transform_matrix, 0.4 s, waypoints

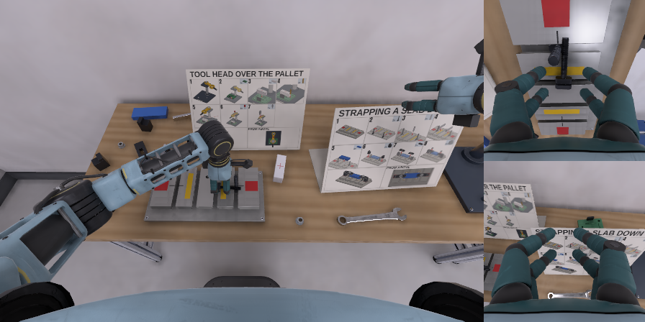R 498 -390 1187, 76 7 -64, 9 -100 0, 24, tips 19 -20 131, 19 20 131, -19 20 131, -19 -20 131. L 438 61 888, 0 0 -100, -100 4 0, 50, tips 18 33 132, 19 -33 132, -19 -33 132, -19 33 132. Base. Head 0 57. Camera 123 -2 1505, 54 0 -84, 0 -100 0
right matrix: 0.641 0.088 0.763 0.498 0.055 -0.996 0.069 -0.390 0.766 -0.002 -0.643 1.187; gripper: 0.024; thumb: 0.019 -0.020 0.131; index: 0.019 0.020 0.131; middle: -0.019 0.020 0.131; ring: -0.019 -0.020 0.131
left matrix: -0.036 -0.999 0.001 0.438 -0.999 0.036 0.001 0.061 -0.001 -0.001 -1.000 0.888; gripper: 0.050; thumb: 0.018 0.033 0.132; index: 0.019 -0.033 0.132; middle: -0.019 -0.033 0.132; ring: -0.019 0.033 0.132
base: 0.000 0.000 0.000
head: -0.001 0.999

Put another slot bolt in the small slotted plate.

right matrix: 0.641 0.088 0.762 0.498 0.056 -0.996 0.068 -0.391 0.765 -0.001 -0.644 1.187; ring: -0.019 -0.021 0.131
left matrix: -0.036 -0.999 0.001 0.438 -0.999 0.036 0.001 0.060 -0.001 -0.001 -1.000 0.888; gripper: 0.112; thumb: 0.018 0.066 0.131; index: 0.019 -0.066 0.132; middle: -0.019 -0.066 0.132; ring: -0.019 0.066 0.131
